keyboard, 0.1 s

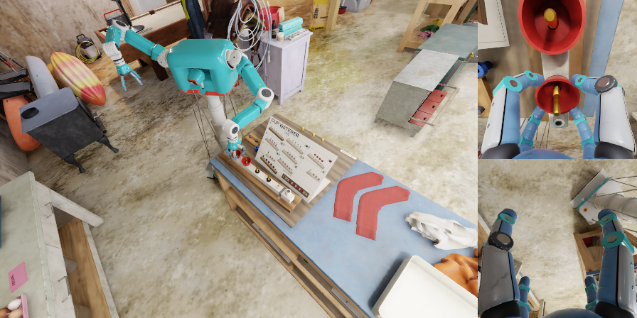R -790 612 1198, 1 100 -2, 94 -1 -33, 126, tips 0 -73 123, 72 0 123, 0 72 123, -72 0 123. L -142 913 771, 0 100 0, -7 0 -100, 51, tips 0 32 123, 32 0 123, 0 -33 123, -33 0 123. Base. Camera 1849, -11 78 62, 99 14 0

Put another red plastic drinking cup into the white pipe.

L> x15 thumb 0 2 0 index 2 0 1 ring -2 0 1
